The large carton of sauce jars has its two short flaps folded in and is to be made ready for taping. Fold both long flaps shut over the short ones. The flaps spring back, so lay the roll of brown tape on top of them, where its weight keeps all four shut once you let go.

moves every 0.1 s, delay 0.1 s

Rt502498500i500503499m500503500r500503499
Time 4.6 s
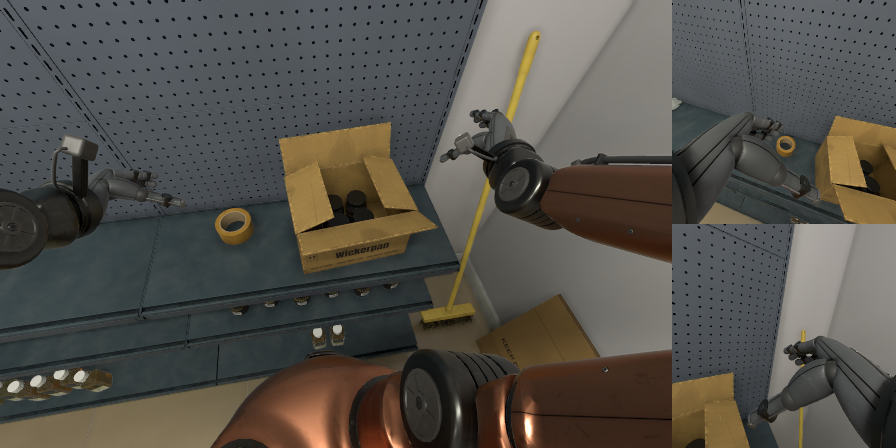C553 R555582362462564567561463570081t513490603i518589604m503590605r489590602e563520250 L436581330561564547571482432081t513510603i518411604m503411605r489410602e426521219

Rt501490496i501509496m500515496r498516493
Rt501486493i502507497m500517494
Rt501487493i502507496m500517493r497515492
Ri502507496m500516491r498514490
Rm500513492r498514489
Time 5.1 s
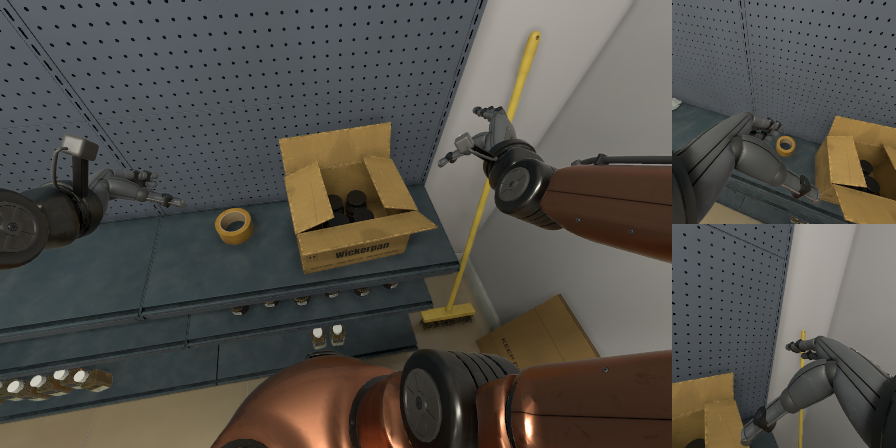C553 R555582362462564567561463570081t514476597i519596601m503609599r487607594e563520250 L436581330561564547571482432081t513510603i518411604m503411605r489410602e426521219

Ri501507496m501510493r499512489
Ri501507496m501507496
Ri501506496
Ri501506496m500504498
Ri501506495m500504496
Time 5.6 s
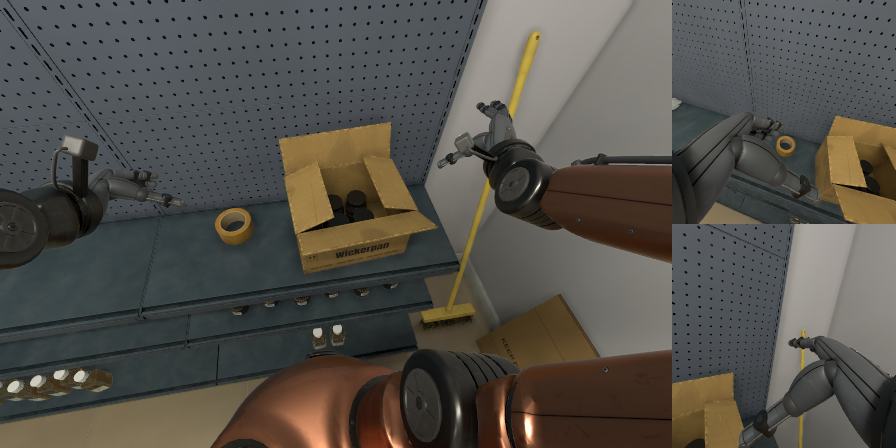C553 R555582362462564567561463570081t515474595i521603597m504623591r486622582e563520250 L436581330561564547571482432081t513510603i518411604m503411605r489410602e426521219

Rm500505496
Ri500506495m500504496
Ri500506495
R498502501499500500500 L501502503498500501500
R495505503496501499500i501506495 L501505508496501502500
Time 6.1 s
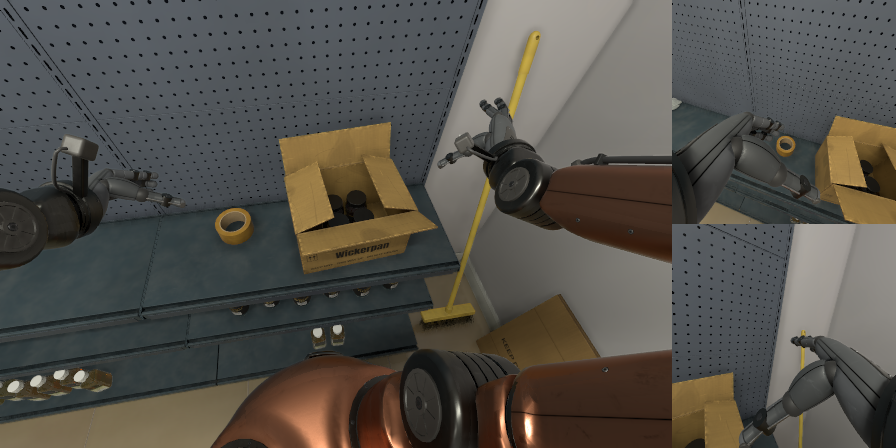C553 R554582362462564567561463570081t515474595i521609593m504628586r485622582e563520250 L436581330561564547571482432081t513510603i518411604m503411605r489410602e426521219

R489512508493503499500i501506495 L503511517494503502500
R481521513492504500500i501506495 L504518527492505502500
R474530517491506501500i500505494 L506524536492506502500
R470535520491507501500i500505494 L507529542493506501500
R469538520491508501500i500505494 L507531544494507500500
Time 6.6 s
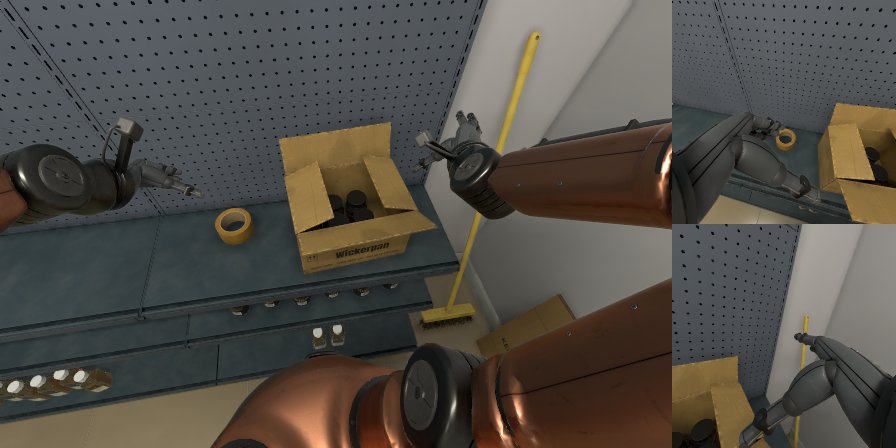C553 R545593368467573560566473570081t515474595i522615587m504629585r486622582e559518263 L439591343562571533566475429081t513510603i518411604m503411605r489410602e428519237

R468538519493508502500i501505494 L507532543495507499500
R467539518495508503500i501505494 L507532543498507498500
R467539518497508503500i501505494 L507532543501507496500
R468538518500508504500 L506532543503506495500
R468538518501508505500 L506532542506506494500
